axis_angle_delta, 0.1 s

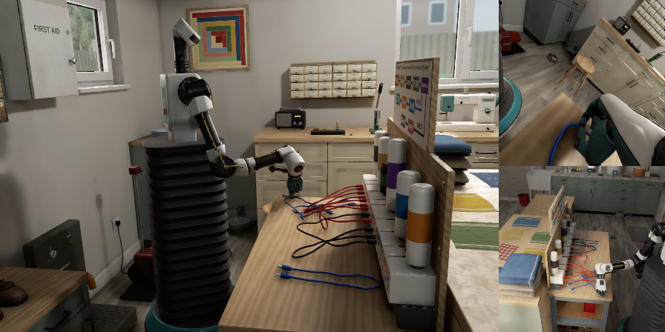R 430 -203 0, 0 0 -100, 38 93 0, 0, tips 17 36 106, 19 51 107, 7 45 63, -10 42 57, -22 41 51. Base. Camera -342 -1928 593, 31 93 -22, 95 -32 -4

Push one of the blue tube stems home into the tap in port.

position: 0.1 -0.4 3.7; rotation: 0.02 0.01 -1.00 3.0; gripper: 0.0; thumb: 0.4 2.7 -2.0; index: 0.6 -2.5 -2.2; middle: 0.0 0.0 0.0; ring: -0.1 0.0 -0.1; little: 0.0 0.0 0.0
base: 0.0 0.0 0.0
